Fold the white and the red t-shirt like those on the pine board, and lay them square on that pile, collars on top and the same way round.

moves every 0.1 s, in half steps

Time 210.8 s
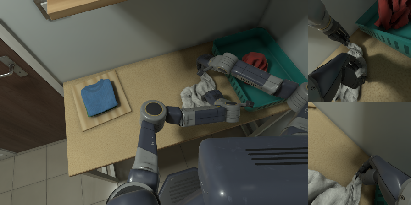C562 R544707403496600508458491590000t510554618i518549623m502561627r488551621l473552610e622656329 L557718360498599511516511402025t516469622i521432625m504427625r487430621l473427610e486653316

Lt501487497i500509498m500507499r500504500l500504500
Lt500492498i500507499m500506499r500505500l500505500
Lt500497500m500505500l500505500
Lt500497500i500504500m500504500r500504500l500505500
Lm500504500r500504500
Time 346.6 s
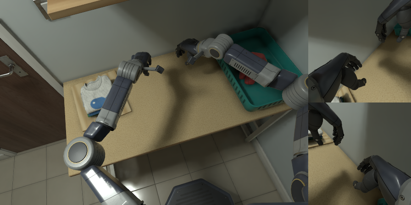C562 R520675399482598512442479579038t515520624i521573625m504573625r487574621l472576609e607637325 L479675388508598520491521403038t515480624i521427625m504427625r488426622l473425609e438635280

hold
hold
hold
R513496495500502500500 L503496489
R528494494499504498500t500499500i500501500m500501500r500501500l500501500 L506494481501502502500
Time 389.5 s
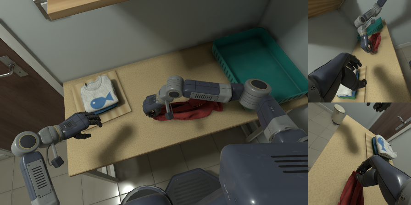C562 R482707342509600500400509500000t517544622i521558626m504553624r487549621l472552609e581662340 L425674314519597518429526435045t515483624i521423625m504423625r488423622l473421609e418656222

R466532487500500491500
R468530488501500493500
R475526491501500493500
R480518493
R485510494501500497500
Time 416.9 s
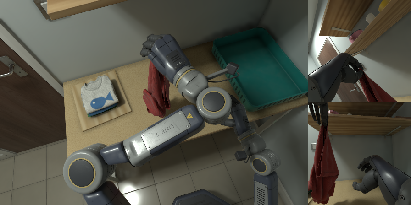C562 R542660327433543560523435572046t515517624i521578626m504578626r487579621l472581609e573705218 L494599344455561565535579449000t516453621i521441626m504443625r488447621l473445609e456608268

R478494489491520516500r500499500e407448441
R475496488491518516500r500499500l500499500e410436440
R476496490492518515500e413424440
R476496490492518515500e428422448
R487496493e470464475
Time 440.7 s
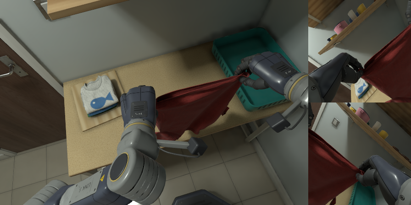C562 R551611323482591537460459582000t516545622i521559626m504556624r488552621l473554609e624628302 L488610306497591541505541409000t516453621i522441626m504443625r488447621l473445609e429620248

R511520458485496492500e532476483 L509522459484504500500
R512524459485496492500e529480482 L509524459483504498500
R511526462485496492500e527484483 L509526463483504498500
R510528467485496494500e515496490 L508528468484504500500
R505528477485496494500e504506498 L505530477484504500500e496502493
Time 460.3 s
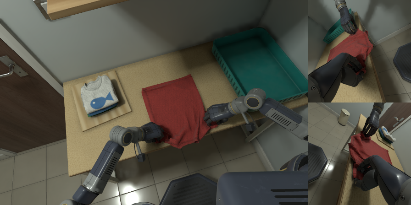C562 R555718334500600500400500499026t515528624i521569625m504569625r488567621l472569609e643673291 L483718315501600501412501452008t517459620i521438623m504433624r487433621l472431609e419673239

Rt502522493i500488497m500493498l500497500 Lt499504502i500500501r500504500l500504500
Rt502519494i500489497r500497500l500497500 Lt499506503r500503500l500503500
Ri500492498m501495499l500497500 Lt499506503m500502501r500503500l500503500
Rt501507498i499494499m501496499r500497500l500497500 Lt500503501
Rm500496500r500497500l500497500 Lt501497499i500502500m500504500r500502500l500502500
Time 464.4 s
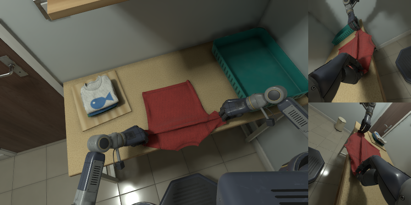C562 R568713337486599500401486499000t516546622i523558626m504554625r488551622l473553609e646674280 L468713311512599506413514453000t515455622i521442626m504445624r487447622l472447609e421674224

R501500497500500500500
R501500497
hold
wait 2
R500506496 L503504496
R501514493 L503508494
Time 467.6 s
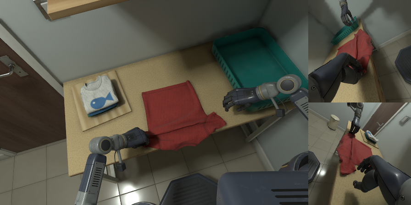C562 R572698343486599501401486510037t515521624i521573626m504573625r487574622l472576609e650667283 L469716310512599506413514453000t515455622i521442626m504445624r487448622l472447609e421675223

R485476526501506497500t500498500i500502500m500501500r500501500
R481474528501506497500i500501500m500501500r500501500
R480476529499504498500i500501500m500501500r500501500l500501500e494474540
R479480528499504498500r500501500
R479484525501504497500
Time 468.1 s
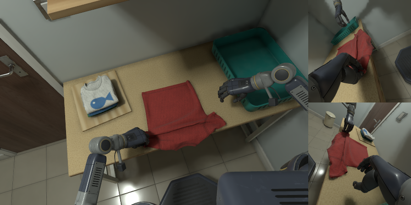C562 R568692351488599501402488514040t515519624i521574626m504574626r487575622l472577609e648661293 L469716310512599506413514453000t515455622i521442626m504445624r487448622l472447609e421675223

R484488520
R489490513500502500500
hold
R499498498
hold
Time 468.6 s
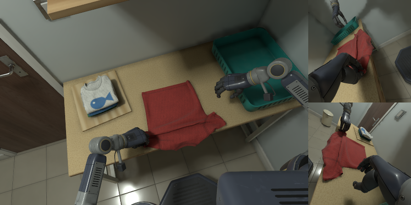C562 R565690355489599501402489516041t515519624i521575626m504575626r487575622l472577609e646659298 L469716310512599506413514453000t515455622i521442626m504445624r487448622l472447609e421675223

hold
R490498499502504499500
R478498498502506499500
R465500499499508498500
R454502500499512498500
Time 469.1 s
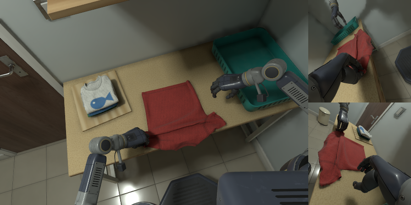C562 R559690355491600502403490521041t515519624i521575626m504575626r487575622l472577609e645659300 L469716310512599506413514453000t515455622i521442626m504445624r487448622l472447609e421675223

R447504499499514498500e483484532
R442506498498516496500
R442508498500516496500
R443508499501516497500
R445510500499516498500
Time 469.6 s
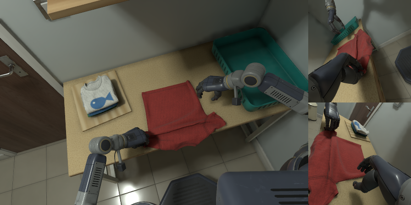C562 R543693356494600501407494536041t515519624i521575626m504575626r487575622l472577609e639655309 L469716310512599506413514453000t515455622i521442626m504445624r487448622l472447609e421675223

R447512499499516498500
R449514498499518498500e468492533
R451516497499518498500e464492533
R453516498501516497500e463496532
R454518500501516497500e460500531
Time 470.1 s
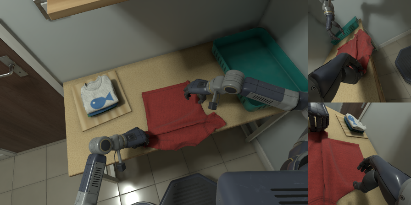C562 R529697356497600501414497550041t515519624i521575626m504575626r487575622l472577609e629654319 L469716310512599506413514453000t515455622i521442626m504445624r487448622l472447609e421675223

R456518499499518498500
R458520498499518498500
R459522500498516496500
R461522499498516496500
R461524499499518498500
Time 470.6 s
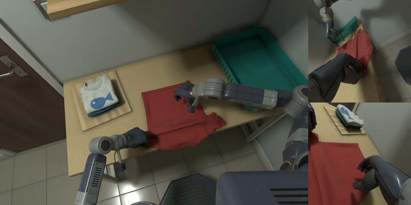C562 R518703356500600500422500563041t515519624i521575626m504575626r487575622l472577609e617656326 L469716310512599506413514453000t515455622i521442626m504445624r487448622l472447609e421675223

R461530499502520499500
R465536499502522499500e454518511
R470542498500520500500e460520506
R482542501501514502500e472524499
R496536500501510502500
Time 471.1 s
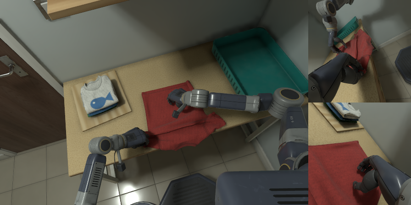C562 R509714357500600500435500576041t515519624i521575626m504575626r487575622l472577609e606661328 L469716310512599506413514453000t515455622i521442626m504445624r487448622l472447609e421675223

R502528499
R502520499
R500510504
R498502508
R499500510m500501500 L502500499
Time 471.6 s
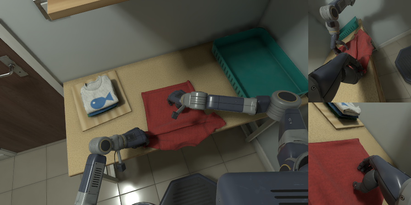C562 R509718358500600500436500577041t515518624i521574625m504574625r487575622l472577609e605664327 L469716310512599506413514453000t515455622i521442626m504445624r487448622l472447609e421675223

R500502512
R500502512i500502500m500502500
R500500512t500502500
R500500512
R499502510i499502500
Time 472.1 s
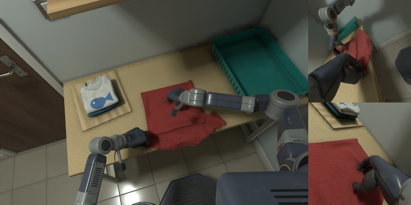C562 R508718361500600500436500577042t515517625i521574625m504575625r487575622l472577609e603664328 L469716310512599506413514453000t515455622i521442626m504445624r487448622l472447609e421675223

R501500506
R502500504t500503499
R502494504
R501484502
R500472500e499482507
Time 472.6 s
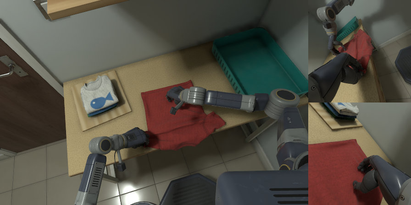C562 R508716362500600500436500577041t515520624i520576625m504576625r487575622l472577609e603663328 L469716310512599506413514453000t515455622i521442626m504445624r487448622l472447609e421675223

R501460497t500499500i501499500e499474510
R503454496t500499501m500499500
R501454497
R502472499
hold
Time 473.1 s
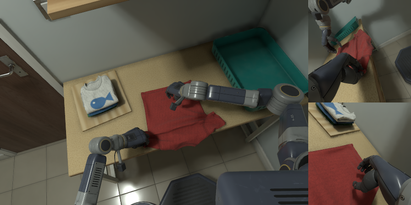C562 R508706362500600500436500577041t515519625i521575625m504575625r487575622l472577609e603657330 L469716310512599506413514453000t515455622i521442626m504445624r487448622l472447609e421675223

hold
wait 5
R489498504500496500500t500499500
R473498510500492500500
R457500517500490500500
R442500523500486500500m500501500r500501500l500501500
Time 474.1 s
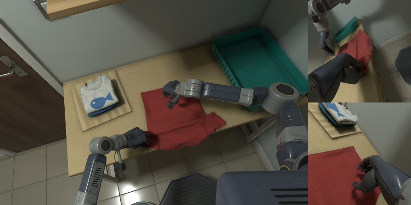C562 R502707364500600500432500574042t515518625i521575625m504575625r487575622l472577609e598657332 L469716310512599506413514453000t515455622i521442626m504445624r487448622l472447609e421675223

R432500526501482502500e436486512
R429500525501480502500
R434500525503480501500
R438500525503480501500i500501500
R445502521501480502500
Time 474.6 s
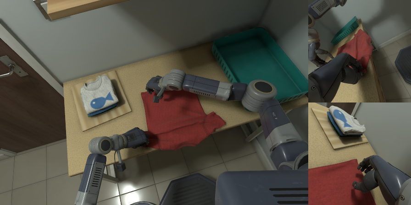C562 R483707372500600500420500560042t515518625i521575625m504576625r487576622l472578609e579654333 L469716310512599506413514453000t515455622i521442626m504445624r487448622l472447609e421675223

R452504517502480504500
R460506515502478504500
R466506512501478502500t500499500
R473506510501480502500
R481506506503480501500
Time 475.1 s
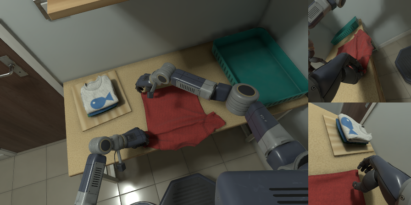C562 R471709376499600500409499542043t515518625i521576625m504576625r487576622l472578609e566655331 L469716310512599506413514453000t515455622i521442626m504445624r487448622l472447609e421675223

R489510504503482501500
R496514502500484500500
R502524499500490500500
R502534499
R504534498
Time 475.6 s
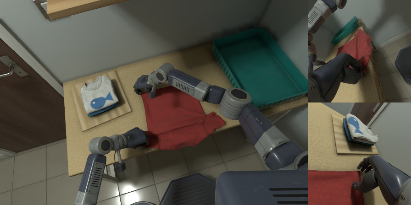C562 R469715377499600500405499531043t515518625i521576625m504576625r487576622l472578609e560658328 L469716310512599506413514453000t515455622i521442626m504445624r487448622l472447609e421675223

R503524496
R504510498
R504506498t500501500r500498500l500498500
Rt500508499i500497500m500499500r500494500l500494500
Rt501514497i499493499m500497499
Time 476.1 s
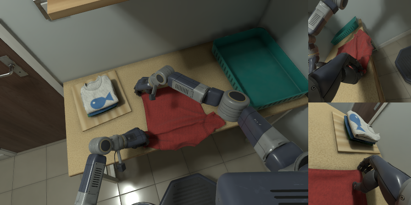C562 R469718377499600501405499532043t515517625i521576625m504576625r487574622l472576609e559659327 L469716310512599506413514453000t515455622i521442626m504445624r487448622l472447609e421675223

Rt501519496i499491498m500495499
Rt501521495i499491498m500494499r500498500l500498500
Rt501518496i500492499m500494499r500498500l500498500
Rt501508499i500495500r500497500l500496500
R505500497t500499501i500499500m500496500r500496500l500495500
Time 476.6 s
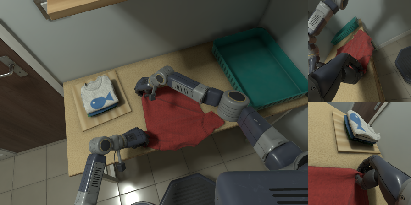C562 R469719377499600501405498532011t516540620i520563624m504569624r487569622l472571609e559659327 L469716310512599506413514453000t515455622i521442626m504445624r487448622l472447609e421675223

Rt499494503i500501501r500495500l500495500
Rt499493503m500498501r500495500l501496500
Rt499494502i500501501
Rt500494502i500502501m500500501r500501500l500501500
R505502497t500491502i501504501m500501501r500505500l500505500
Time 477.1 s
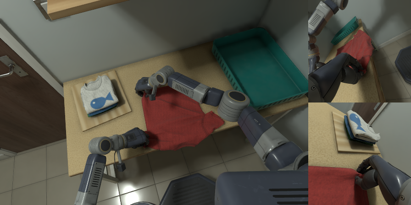C562 R469718377498600501405498532017t516535623i520565625m504567625r487564622l473566609e559659327 L469716310512599506413514453000t515455622i521442626m504445624r487448622l472447609e421675223

Rt499489502i501505501m500502501r500507500l500507500
Rt499489501m500503500
Rt499489502i500502500m500503500
Rt500489502
Rt500489502m500502501
Rt500495502i500498500m500498501r500498500l500498500
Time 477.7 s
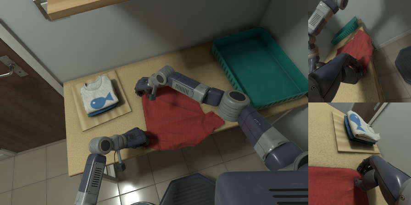C562 R469718377498600501405498532028t515527624i521570626m504570625r487570622l473572609e560659327 L469716310512599506413514453000t515455622i521442626m504445624r487448622l472447609e421675223

Rt500503500i500497499m500499500r500494500l500494500
Rt501509498i500494499m500497499
Rt501513496i500492498m500496498r500495500l500495500
Rt501509498i500495499m500498499
Rt500507499m500498500
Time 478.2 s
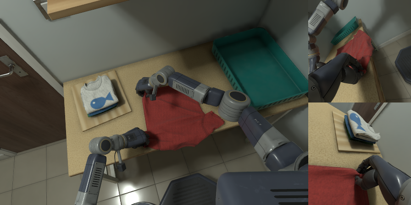C562 R470719377499600501405499532013t516537622i521562624m504567624r487563622l472565609e560659327 L469716310512599506413514453000t515455622i521442626m504445624r488448622l472447609e421675223

Rt501508498i499496499m500497500r500499500l500499500
Rt501511496i499494498m500496499r500499500l500499500
Rt501514495i499492498m500495499r500498500l500498500
Rt501509497m500495499r500498500l500498500
R505500497t501510496i500493498r500498500l500498500
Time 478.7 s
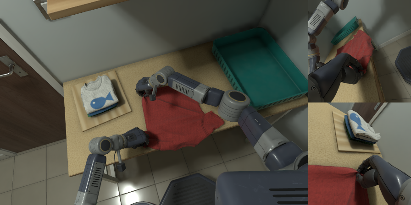C562 R470719377499600501405498532001t516544620i520559623m504562623r487561622l472563609e560659327 L469716310512599506413514453000t515455622i521442626m504445624r488448622l472447609e421675223

Rt501511496i500492498m500496500r500497500l500498500
Rt501510496l500497500
Rt501510496i500491498m500497500r500498500
Rt501512495i500490497m500497499r500498500l500497500
Ri500489496m500497499r500498500
R504500498t502513494m500497499r500498500l500498500
Ri499488496r500498500
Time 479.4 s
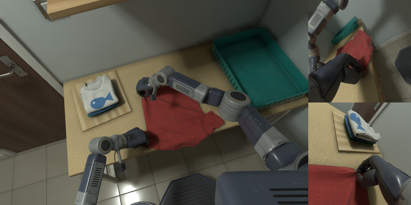C562 R470719377498600501405498532000t516545621i521559624m504558623r487556622l472558609e560659327 L469716310512599506413514453000t515455622i521442626m504445624r488448622l472447609e421675223

R504500498
Rt501513494m501497499
Rt502514494l500499500
Rr500499500
Ri500488496
Ri500487496
Rm500496499
Rt502515493l500499500
Rr500499500
Ri498487495m500496499
hold
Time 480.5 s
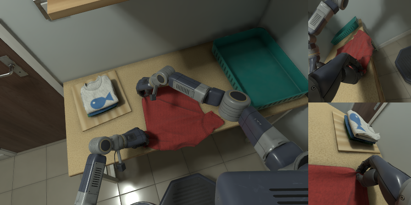C562 R470718377498600501405498532000t516545621i521558625m504557624r487554622l472556609e560659327 L469716310512599506413514453000t515455622i521442626m504445624r488448622l472447609e421675223

R505498497501500502500t502516493l500499500 L504494500
R506496499r500499500 L507488501499500503500
R506492499500498504500i500486495e510496506 L510482501
R506486499501498506500 L514478501498500505500
R507484501502498508500 L518474504497500506500
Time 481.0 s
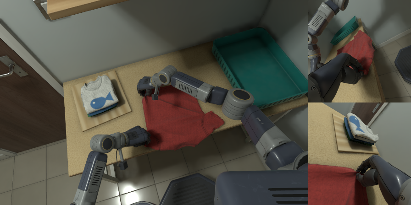C562 R471717377495600502405494531000t516546621i522558625m504557624r487553622l472555609e564659329 L471712310509599505412510453000t515455622i521442626m504445624r488448622l472447609e420673225

R508484498502498508500m500495498 L521472505497500506500
R509484500502498508500 L523474505497500506500
R509484500502498508500t502516492 L525474504497500506500
R512486500502498508500 L528476505497500506500e487476534
R512488500503498505500 L529478507498500505500e489476538
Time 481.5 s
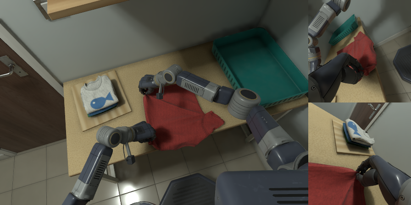C562 R472713377488599503405488529000t516546621i522558625m504556624r487553622l472555609e570661330 L477706312504600502412504452000t515455622i521442626m504445624r488448622l472447609e416667233

R512488500503498505500 L532482508498500505500
R512490500501498506500 L532484508497500506500
R512490500501498506500 L532486508497500506500
R509490500501498506500 L533488507498500505500
R512490500502498508500 L535488506497500504500
